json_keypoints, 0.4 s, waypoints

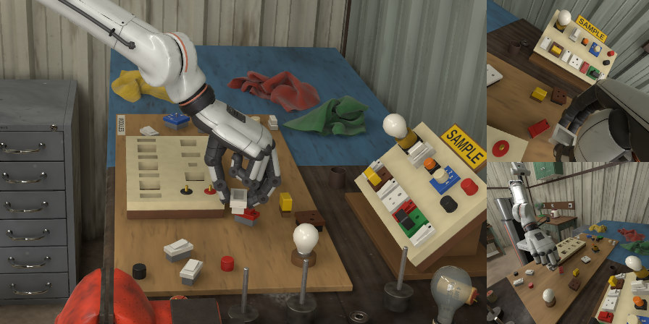R 594 -346 93, 1 1 -100, 92 -40 1, 25, tips 22 42 176, 34 88 178, 10 88 178, -14 60 80, -31 59 72. Base. Camera 56 -1556 755, 37 83 -41, 92 -38 6
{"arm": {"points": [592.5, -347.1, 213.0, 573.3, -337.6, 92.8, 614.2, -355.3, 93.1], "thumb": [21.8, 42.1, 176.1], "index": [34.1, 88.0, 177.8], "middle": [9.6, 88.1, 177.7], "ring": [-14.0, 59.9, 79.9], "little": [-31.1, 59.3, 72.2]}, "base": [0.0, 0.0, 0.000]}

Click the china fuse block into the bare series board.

{"arm": {"points": [594.8, -252.5, 233.4, 584.6, -240.7, 113.5, 603.6, -263.5, 113.3], "thumb": [22.8, 59.7, 171.3], "index": [32.6, 78.6, 175.0], "middle": [8.9, 78.3, 173.8], "ring": [-14.2, 60.5, 79.5], "little": [-30.6, 59.4, 71.8]}, "base": [0.1, -0.2, 0.000]}
